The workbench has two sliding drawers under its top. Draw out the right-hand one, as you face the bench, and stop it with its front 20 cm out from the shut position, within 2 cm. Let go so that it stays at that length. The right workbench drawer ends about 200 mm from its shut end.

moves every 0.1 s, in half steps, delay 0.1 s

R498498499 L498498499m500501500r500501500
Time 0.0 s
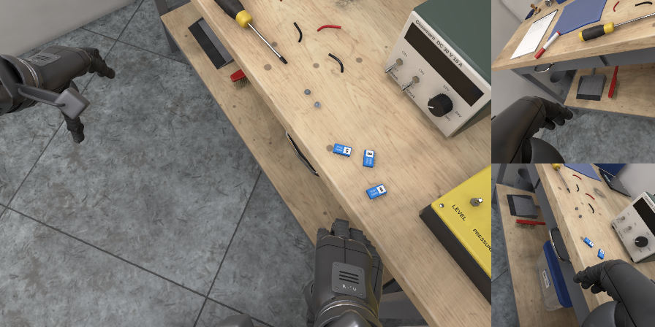C568 R521635263500600500525500597096t515488623i521606624m504606625r487607622l472604602e567620191 L437630329500600500475500403096t515512623i521394624m504394625r487393622l472396602e364618284

L503502495503502497500t500494501i500506501m500506500r500506500l500504502
L510508492512506492500t500489501i500511501m500512500r500512500l500509504
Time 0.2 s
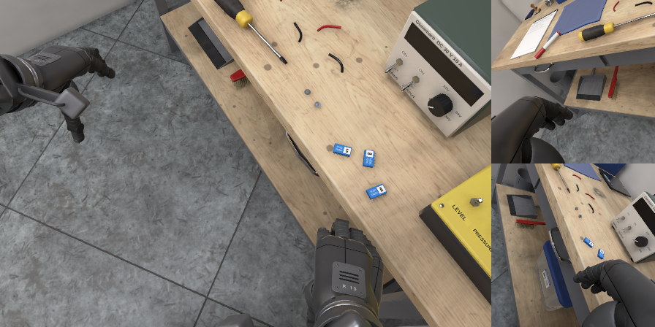C568 R521635263500600500525500597096t515488623i521606624m504606625r487607622l472604602e567620191 L438630329500600500475500403096t515512623i521395624m504394625r488394622l472396602e364617284

L522518486521508488500t500489501i500512501m500512500r500512500
L533526480525512483500t500488500i500512500m500512500r500512500l500504502
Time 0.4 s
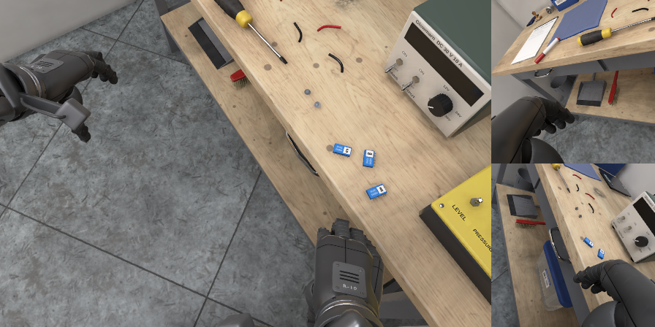C568 R521635263500600500525500597096t515488623i521606624m504606625r487607622l472604602e567620191 L440632328505600508472509404082t515502624i521405626m504405625r488404622l472403606e362621283

L548536474528514482500t500488500i500511500m500512500r500512500l501505503
L562546471531514481500t500488500i500511500m500512500r500512500l501510503
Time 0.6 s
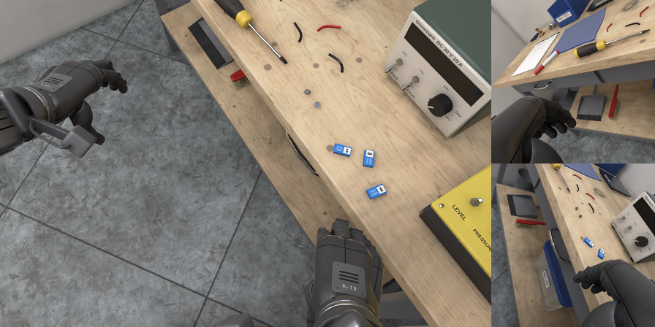C568 R521635263500600500525500597096t515488623i521606624m504606625r487607622l472604602e567620191 L445636326512598517468520407067t515495624i521413626m504412625r488412622l472405607e360626282

L572552467531514481500t500488500i500511500m500512500r500512500l500515502
L574554468531514481500t500489500i500511500m500512500r500512500l500515501
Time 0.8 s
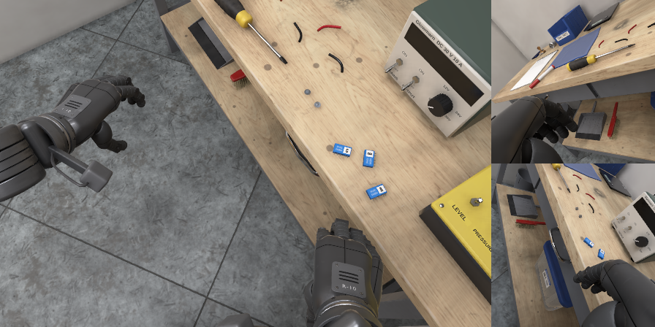C568 R521635263500600500525500597096t515488623i521606624m504606625r487607622l472604602e567620191 L453641323520594527465533412052t515487624i521420626m504420625r488420622l473415609e361633281

L574556468532514479500t500490500i500505500m500505500r500505500l500511500e517564482
L576556469532514479500t500498500i500505500m500505500r500505500l500505500
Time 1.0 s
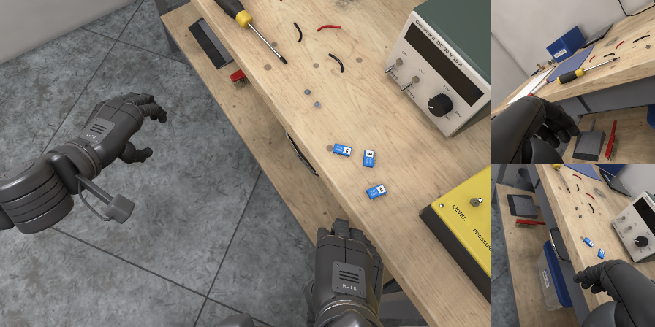C568 R521635263500600500525500597096t515488623i521606624m504606625r487607622l472604602e567620191 L462647320528589537464545418040t515481624i521425626m504426625r488426622l473423609e363640279

L575554471531514481500t500498500l500503500
L576554474531514481500t500496499i500504499r500502500
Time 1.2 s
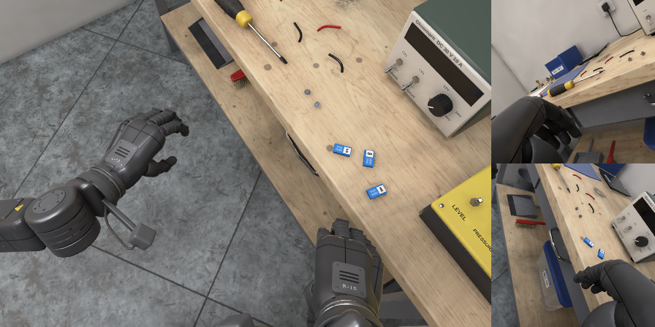C568 R521635263500600500525500597096t515488623i521606624m504606625r487607622l472604602e567620191 L469651318534584543463554424038t515480625i521427626m504427625r488427622l472425609e365643278

L577552476532514479500t501482496i500510498m500505499e537568467
L577552476532514479500t500497500i500502500m500501500e542564462
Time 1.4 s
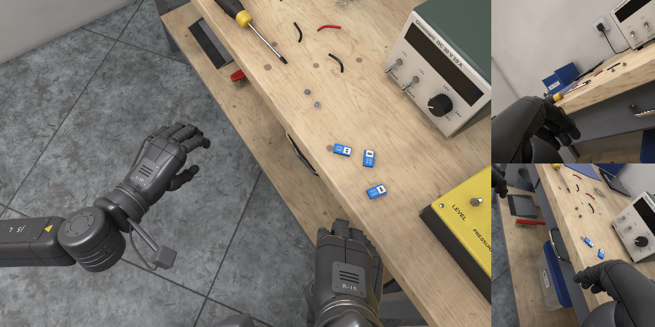C568 R521635263500600500525500597096t515488623i521606624m504606625r487607622l472604602e567620191 L480658315544574551464567435028t515474623i521431625m504430625r488428622l472426609e371654273

L577550481532514479500t500504501i500497501m500499500e548564458
L578548483532516479500i500495501e554562455
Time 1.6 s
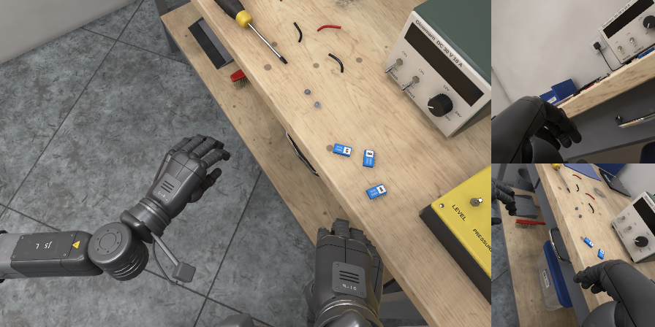C568 R521635263500600500525500597096t515488623i521606624m504606625r487607622l472604602e567620191 L488664313552564556466576445028t515473624i521431625m504430625r488428622l472426609e376661268

L573542490533514482500e556554455
L564534495533514482500e557542458
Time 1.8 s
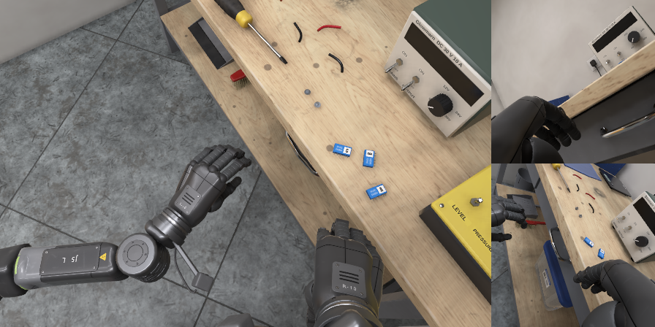C568 R521635263500600500525500597096t515488623i521606624m504606625r487607622l472604602e567621191 L497668312559554560469584456033t515477624i521429626m504429625r488428622l472426609e382667263

L553526500532514479500e554524470
L544520505531514481500
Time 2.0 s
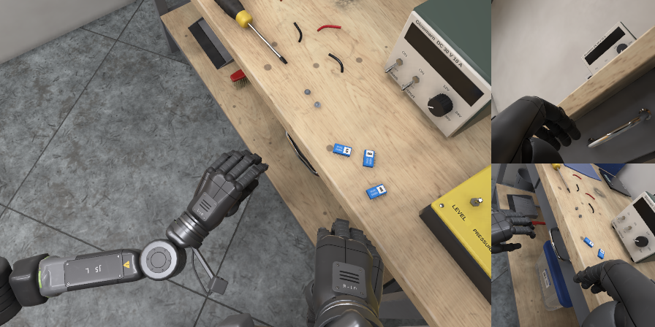C568 R521635263500600500525500597096t515488623i521606624m504606625r487607622l472604602e567620191 L503671312566542562473590467033t515477624i521429626m504429625r488428622l472426609e387670260

L532512506527512484500
L521502507519510487500
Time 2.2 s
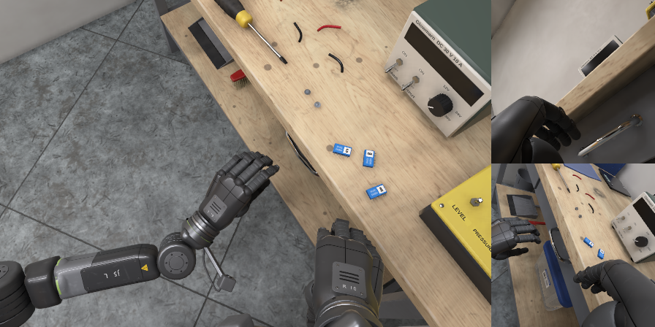C568 R521635263500600500525500597096t515488623i521606624m504606625r487607622l472604602e567620191 L508673313571532563477595477033t515477624i521429626m504429625r488428622l472426609e392669260

L511498505513506491500
hold
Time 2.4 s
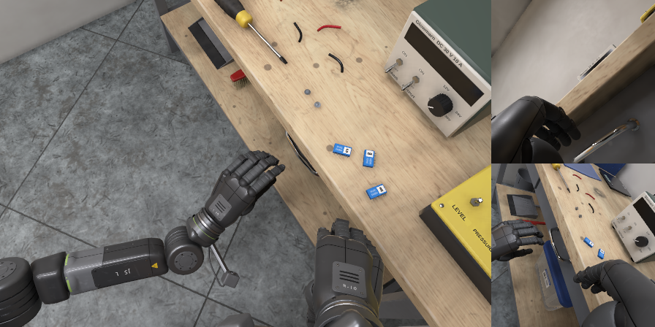C568 R521635263500600500525500597096t515488623i521606624m504606625r487607622l472604602e567620191 L509673313573527563479596482033t515477624i521429626m504429625r488428622l472426609e394668261

hold
hold
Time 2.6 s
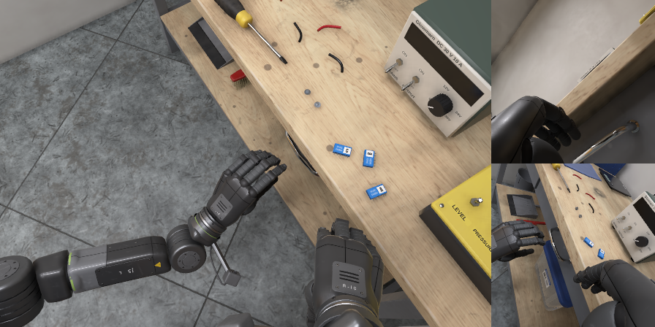C568 R521635263500600500525500597096t515488623i521606624m504606625r487607622l472604602e567620191 L509673313573526563480597483033t515477624i521429626m504429625r488428622l472426609e395667261

hold
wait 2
L496494498
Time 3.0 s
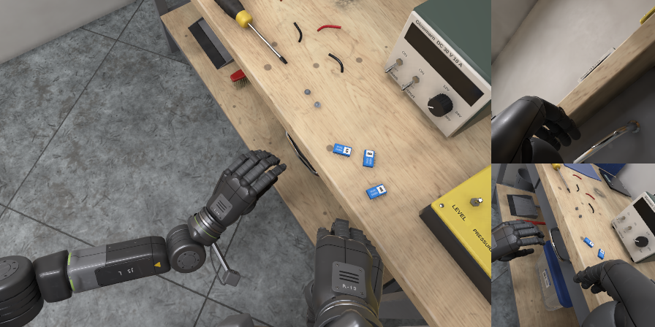C568 R521635263500600500525500597096t515488623i521606624m504606625r487607622l472604602e567620191 L509673313573526563480597483033t515477624i521429626m504429625r488428622l472426609e395667261

hold
hold
